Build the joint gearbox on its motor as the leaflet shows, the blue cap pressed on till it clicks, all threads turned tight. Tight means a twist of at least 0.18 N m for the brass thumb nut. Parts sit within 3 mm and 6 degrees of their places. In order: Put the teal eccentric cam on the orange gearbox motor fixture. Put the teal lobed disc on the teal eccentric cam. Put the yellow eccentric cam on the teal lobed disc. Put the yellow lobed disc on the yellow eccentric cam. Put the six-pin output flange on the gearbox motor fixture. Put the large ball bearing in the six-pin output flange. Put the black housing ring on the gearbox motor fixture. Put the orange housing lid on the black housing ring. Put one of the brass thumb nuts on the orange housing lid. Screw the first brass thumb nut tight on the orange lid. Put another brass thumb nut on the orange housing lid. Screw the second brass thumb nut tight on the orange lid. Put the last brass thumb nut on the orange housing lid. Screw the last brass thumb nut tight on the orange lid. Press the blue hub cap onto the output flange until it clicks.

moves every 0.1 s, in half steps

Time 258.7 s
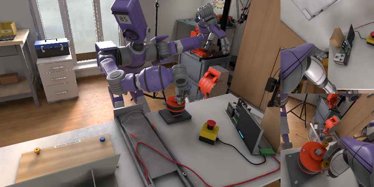C530 R547641471500600500551500586021t515529625i524564626m506564625r490540566e468608462 L602591527500600500431500573096t515512623i521394624m504394625r487393622e607595593

R500500500500512500500t501510497
R500500500500554500500r500500497
R499500498500598500500r500500497
R499500498500614500500e411480483
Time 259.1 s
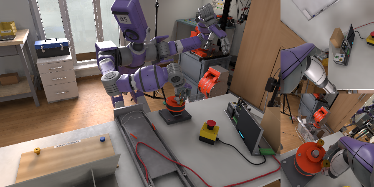C530 R547641471499600499577501563019t515529624i524563625m507564625r490540562e459609460 L602591527500600500431500573096t515512623i521394624m504394625r487393622e607595593

R500500500500610500500t501512497i499493498m499495498r500500497
R500500500499604498500t502513497r500501497
R500500500500602497500
R500500500500604497500r500501498e507472502
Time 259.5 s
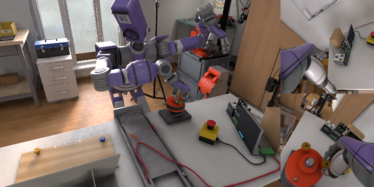C530 R547641471499600500600501493019t514530624i524563625m506564625r490541558e450601458 L602591527500600500431500573096t515512623i521394624m504394625r487393622e607594594

R500500500500608500500i498493498r500501498
R502500499500612500500
R502500499500620500500
R502500499499624498500i499492498r500501499e596476527
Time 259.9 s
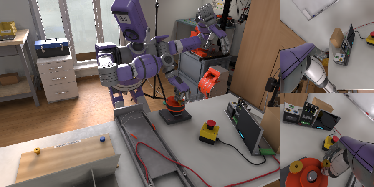C530 R547641471499600501564501424019t515530625i524564625m506564625r490542556e461597460 L602591527500600500431500572096t515512623i521394624m504394625r487393622e607594593

R502500499500624500500e603458539
R500500500498618501500t501510497i499494498m500497499e596432552
R500500500498594501500t501504499i499499499m500499499e575432551
R499500498498550501500t501500500i500501500m500501500r500499501e539454533
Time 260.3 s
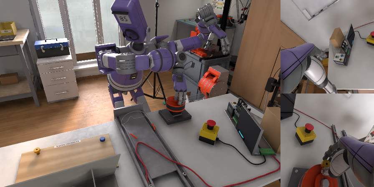C530 R547641471500600500491500400019t514529625i524563625m506564625r490543556e479586469 L602591527500600500431500572096t515512623i521394624m504394625r487393622e607595593

R499498498500478500500t501499500i500502500m500502500
R499500498501414502500t501499500i500502500m500502500
R499500498501380502500t500498500i500503500m500503500
R500500500500376500500t500497500i500504500m500503500
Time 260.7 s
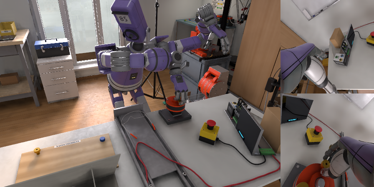C530 R547641471499600500532500405024t515526625i524566625m506566625r490542557e469584466 L602591527500600500431500573096t515512623i521394624m504394625r487393622e607595593

R500500500502374499500m500501500e395526465
R498500501502376499500m500501500r500500501
R498498501502384499500r500499505
R500500500500394497500r500499505
